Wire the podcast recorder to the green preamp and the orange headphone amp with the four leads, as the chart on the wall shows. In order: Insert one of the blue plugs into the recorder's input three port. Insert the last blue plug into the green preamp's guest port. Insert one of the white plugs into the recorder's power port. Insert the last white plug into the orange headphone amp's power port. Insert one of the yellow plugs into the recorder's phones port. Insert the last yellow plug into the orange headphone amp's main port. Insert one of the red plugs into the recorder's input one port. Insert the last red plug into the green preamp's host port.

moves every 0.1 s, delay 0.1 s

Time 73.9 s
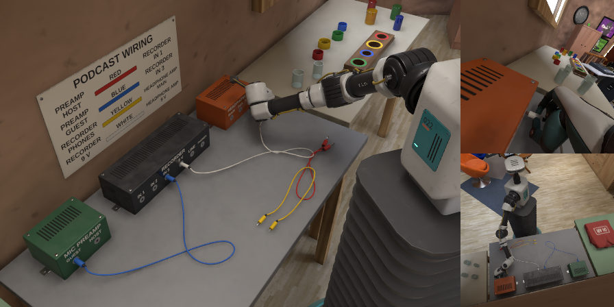C543 R523772613480594529552485584000t518535606i519556608m507545563r490543556l478542551e582701535

R497497500t503521487i505480485
R495497500
R495497500
R494497500
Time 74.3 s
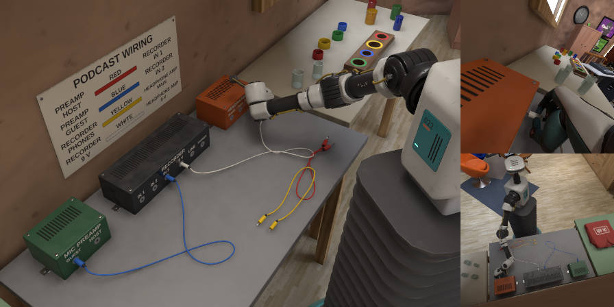C543 R522772614480594529553485584000t517535606i519556608m507545563r490543556l478542551e580701534

R493496501
R492496501
R492496501
R492496501
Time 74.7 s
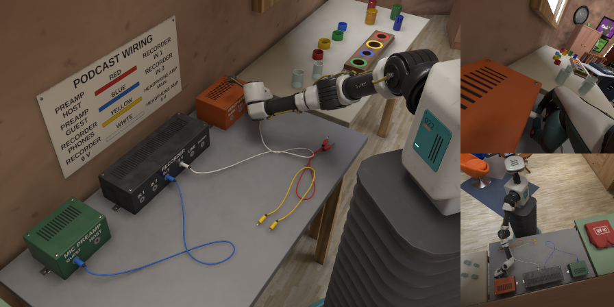C543 R521772614481594529553485584000t516536606i519556608m507545563r490543556l478542551e577702532

R491495501
R491495501
hold
hold
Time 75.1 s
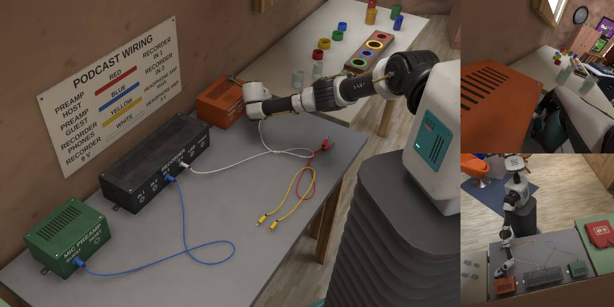C543 R520773614481594529553485583000t515536606i519556608m507545563r490543556l478542551e574702530

hold
R495496500t504516491i504484490
R498496500t501506497i501494497
R500497499t500499500i500501500
R502496499t500497500i500503500
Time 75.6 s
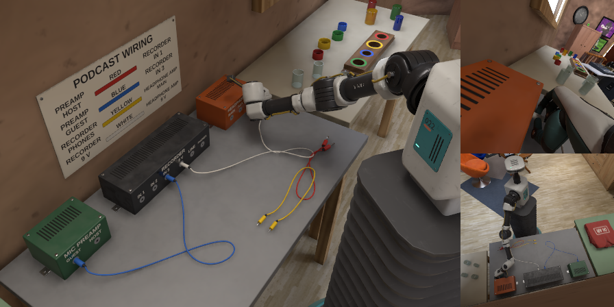C543 R520772615480594529553485584001t514535606i518556609m507545563r490543556l478542551e576702531

R507488496t500495501i499505500
R511479493t502492500i499509499m500499505r500500503l500498504
R515476485500499500500t502495500i499507499m500499506r500499504l500499503
R517478478500497499500t503499500i500504500m500500506r500498507l501498506
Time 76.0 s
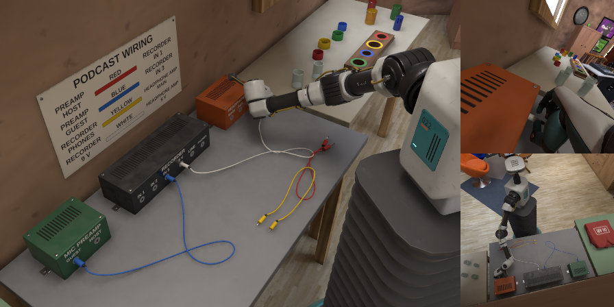C543 R522768613480593529552485584010t515529606i518563608m507544565r490543558l478541553e588696541

R517480474500496499500m500500506l501500503
R511485466500493498500i500499500m500499505r500500503l500500503
R500494450501487497500r500500502l500500502
R493499436501481496500m500500502r500500502
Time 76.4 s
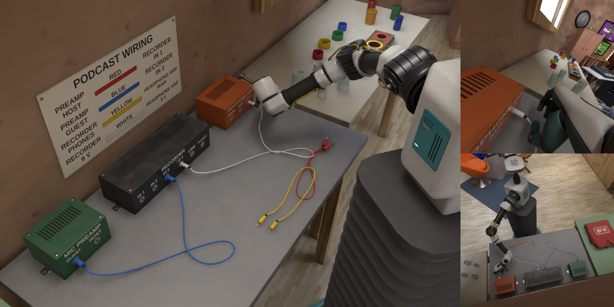C543 R528762598479594528542483589010t517529606i518565608m507543573r490541563l478540557e596679552

R491500432500479497500
R494499432499478499500l501500501
R497499432498477500500r500499501
R500498432497475500500
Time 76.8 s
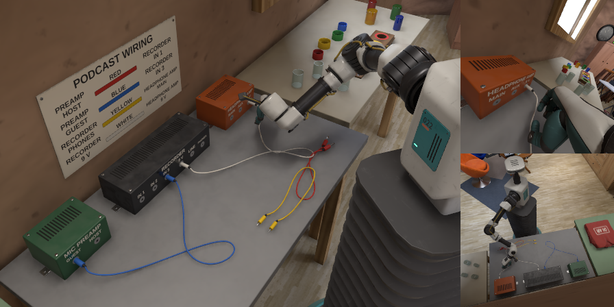C543 R525762574474594522516482597010t518529606i518565608m507544574r490541565l479540559e602681552

R502499433496475500500l500499501
R505499433495475500500
R508499434494475500500
R509499434494474500500
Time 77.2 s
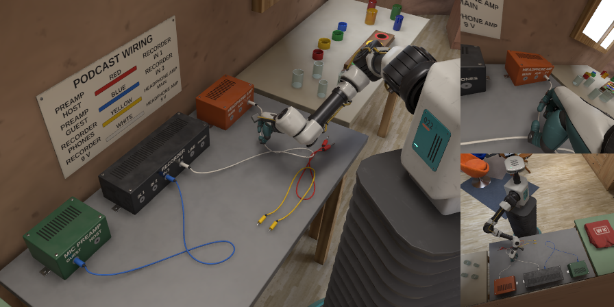C543 R526762543469595504478488597010t518529606i518565608m507544574r490540566l478539560e613687548

R511500434493473501500
R513500434493473502500
R515500435493473502500
R515500436492473502500
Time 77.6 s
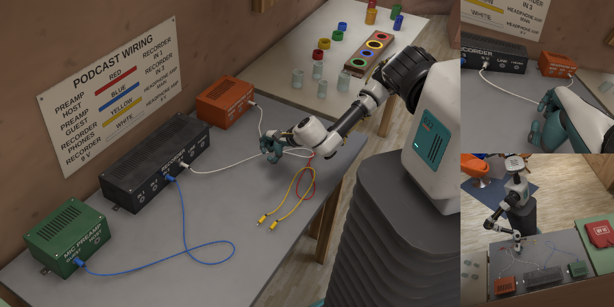C543 R532762516469594484444495582010t518529606i518565608m507544574r490540566l478539560e629697538

R516500438492473502500
R515500446493475502500
R512499459494481502500
R507499474496488502500
